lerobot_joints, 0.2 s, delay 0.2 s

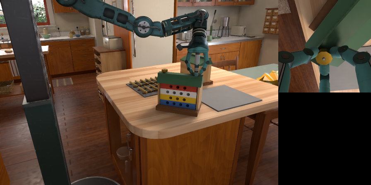R joints 20 59 44 -41 -112 -84, 574 -251 1118, 0 0 -100, 63 78 0, 23, tips 0 -21 153, 17 10 153, -17 10 153. Torso joints 834. Base. Camera -23 -971 1377, 36 86 -37, 92 -40 -3
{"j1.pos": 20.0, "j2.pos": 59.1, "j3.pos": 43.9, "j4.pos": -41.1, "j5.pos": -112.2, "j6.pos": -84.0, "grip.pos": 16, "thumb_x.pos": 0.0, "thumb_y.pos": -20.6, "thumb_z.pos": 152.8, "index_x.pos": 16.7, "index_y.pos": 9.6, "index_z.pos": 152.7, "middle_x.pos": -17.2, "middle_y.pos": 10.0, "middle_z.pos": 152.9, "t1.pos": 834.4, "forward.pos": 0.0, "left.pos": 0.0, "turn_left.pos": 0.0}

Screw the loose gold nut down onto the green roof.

{"j1.pos": 20.1, "j2.pos": 58.0, "j3.pos": 46.6, "j4.pos": -41.6, "j5.pos": -111.6, "j6.pos": -87.3, "grip.pos": 17, "thumb_x.pos": 0.0, "thumb_y.pos": -21.7, "thumb_z.pos": 152.8, "index_x.pos": 17.8, "index_y.pos": 9.7, "index_z.pos": 152.9, "middle_x.pos": -18.5, "middle_y.pos": 11.1, "middle_z.pos": 153.1, "t1.pos": 834.4, "forward.pos": 0.0, "left.pos": 0.0, "turn_left.pos": 0.0}
